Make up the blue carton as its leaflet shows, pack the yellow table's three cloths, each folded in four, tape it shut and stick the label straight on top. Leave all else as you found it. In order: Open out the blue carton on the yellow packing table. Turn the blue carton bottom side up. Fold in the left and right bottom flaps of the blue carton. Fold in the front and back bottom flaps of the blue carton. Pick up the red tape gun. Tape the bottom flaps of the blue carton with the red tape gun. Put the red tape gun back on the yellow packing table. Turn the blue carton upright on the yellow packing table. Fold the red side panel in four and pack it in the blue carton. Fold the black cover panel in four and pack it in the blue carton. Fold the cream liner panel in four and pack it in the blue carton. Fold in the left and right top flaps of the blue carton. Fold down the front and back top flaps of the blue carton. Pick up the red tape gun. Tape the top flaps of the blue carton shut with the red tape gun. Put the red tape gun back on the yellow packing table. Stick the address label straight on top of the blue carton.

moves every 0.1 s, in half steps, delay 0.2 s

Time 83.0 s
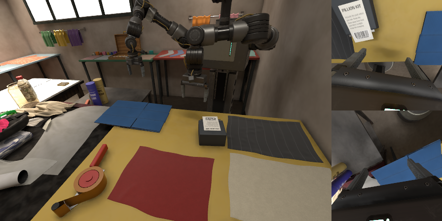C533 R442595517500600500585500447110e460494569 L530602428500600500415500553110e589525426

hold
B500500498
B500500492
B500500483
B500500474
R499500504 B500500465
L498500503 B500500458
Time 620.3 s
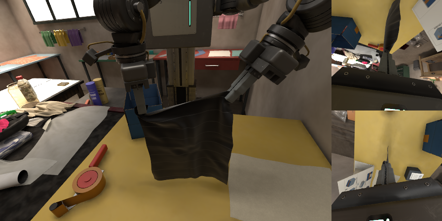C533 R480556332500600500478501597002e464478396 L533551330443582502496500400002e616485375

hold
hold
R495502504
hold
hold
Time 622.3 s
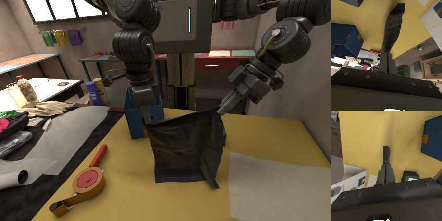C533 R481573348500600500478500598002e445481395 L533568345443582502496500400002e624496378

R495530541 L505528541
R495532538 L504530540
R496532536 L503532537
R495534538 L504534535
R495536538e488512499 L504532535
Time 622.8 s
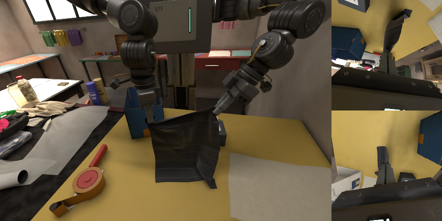C533 R481580356500600500478500598002e439484395 L534575354443582502496500400002e627501380

R496536536 L503532537
R494534535 L503532537e509516504
R494532533 L503532534e507512505
R494520523 L502520521e505508503
R495508511 Le505506503
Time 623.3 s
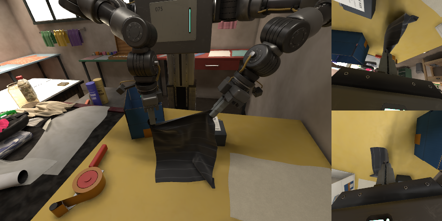C533 R481590366500600500478500598002e435489394 L534584364443582502496500400002e629506381

hold
hold
L503498502
hold
hold
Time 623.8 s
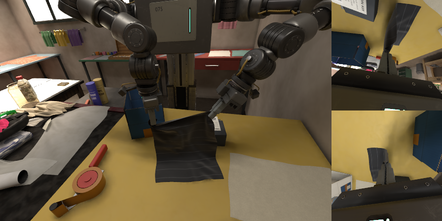C533 R481590367500600500478500598002e435489394 L534585365443582502496500400002e629507381

hold
hold
hold
hold
hold
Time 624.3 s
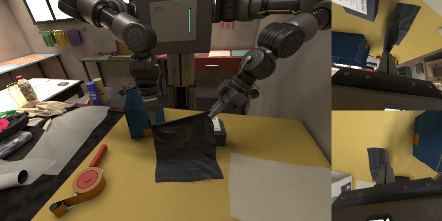C533 R481590367500600500478500598002e435489394 L534585365443582502496500400002e629507381

hold
R492506504 L487508498
R493510507 L475514494500498500538
L478512496
hold
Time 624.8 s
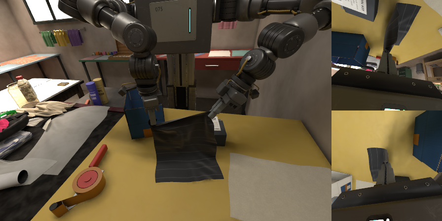C533 R480591367500600500478500598002e435490394 L532586364443582502496500400002e627508379

hold
hold
hold
hold
hold
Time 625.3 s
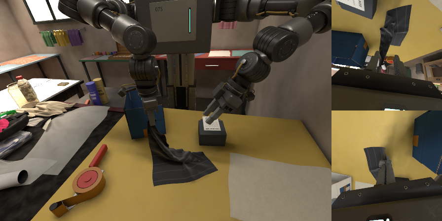C533 R480592368499600500478500598002e435490394 L530587364443582502497500400040e626508379

hold
R500500500
hold
hold
R497502505500498500500 L507490497500500500512
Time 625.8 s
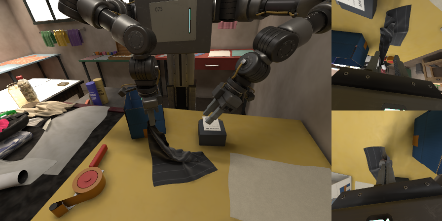C533 R480592368499600500478500598002e435490394 L530587364443582502497500400040e626508379

R491504509500494500500 L515480496
R487506511500492500500 L516476494
R489506512500492500500 L510480493
R489506512500494497500 L498490489504488498500
R487506511498492496500 L487500483506476495500
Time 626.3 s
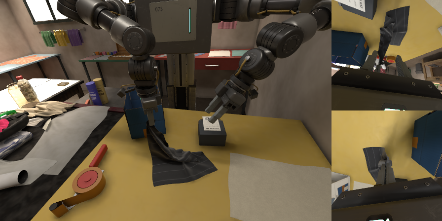C533 R478593369499600500474500597002e433490395 L533584363443582502497500400052e628506381

R486506510498492496500 L477506481507470493500
R487508511498492496500 L471510479506468492500
R489508512496492495500 L470512481506468492500
R488506513496492495500 L470514481506468492500
R486504512496492495500 L471512479506468495500
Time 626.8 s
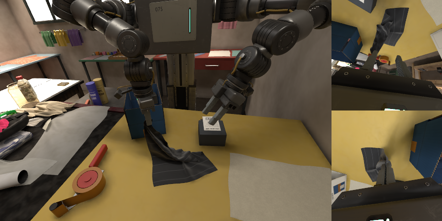C533 R475595372503600499467502595002e427491396 L528585358447585494519505402052e621506376

R487506511496490495500 L471512479507468493500e450496477
R487508511496492495500 L471512482506468492500e446492476
R487506511498492496500 L471512482506468492500
R487506511498492496500 L471512482506468492500
R489506512496490495500 L470512481505468493500
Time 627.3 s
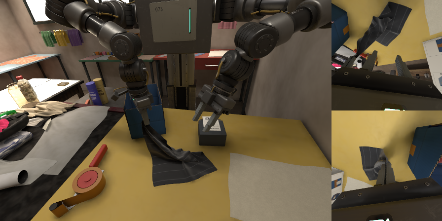C533 R472596375507600496461507592002e420492398 L521588353456588486546508411052e608506370

R488508513496492495500 L470516481505470493500
R487506511496492495500 L470520483507470493500
R486506510498490496500 L469526488507468493500
R487508511498490496500 L467534491506468492500
R489508509496490495500 L466542493506468492500
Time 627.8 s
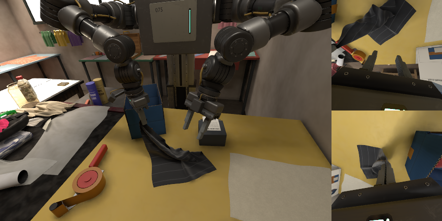C533 R469598378512599494455511588002e413494400 L513592349466592480569510428052e593507366

R489508509495490497500 L466544493506470492500
R487508508495488497500e485500507 L465546494507468493500
R489508509495488497500e481500509 L463544493506468492500
R487508508495490497500 L466546493505468493500
R489510509495490497500 L465546494505470493500
